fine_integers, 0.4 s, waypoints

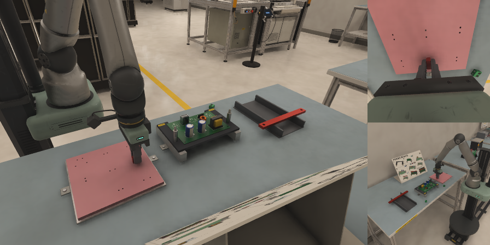R 153 -401 31, 0 0 -100, 1 100 0, 11. Base. Camera 31 -851 460, 43 70 -56, 86 -51 2
15258,-40060,3142,-140,-31389,-3,1109,0,0,0

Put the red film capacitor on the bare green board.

15262,-40080,6370,-11,-31447,105,711,16,1,0
